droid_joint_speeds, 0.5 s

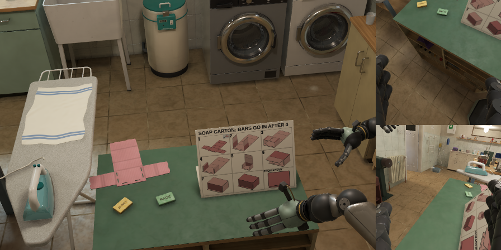R joints -7 18 8 138 -66 -3 124, 423 -34 300, 42 90 -7, 89 -40 21, 126, tips 0 -75 145, 23 74 147, 0 74 147, -23 74 147. L joints 72 126 -46 144 -57 11 -161, 381 444 400, 68 -3 -73, -21 -96 -16, 126, tips 0 76 145, 23 -74 147, 0 -74 147, -23 -74 147. Torso joints 796. Base. Camera -32 1266 1561, 50 -56 -66, -77 -64 -4

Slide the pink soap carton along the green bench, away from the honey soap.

[0.00, 0.00, 0.00, 0.00, 0.00, 0.00, 0.00, 0.00, 0.000, 0.000, 0.000, 0.000, 0.000, 0.000, 0.000, 0.000, 0.000, 0.000, 0.000, 0.000, 0.00, 0.00, 0.00, 0.00, 0.00, 0.00, 0.00, 0.00, 0.000, 0.000, 0.000, 0.000, 0.000, 0.000, 0.000, 0.000, 0.000, 0.000, 0.000, 0.000, 0.000, 0.019, -0.095, 0.106]
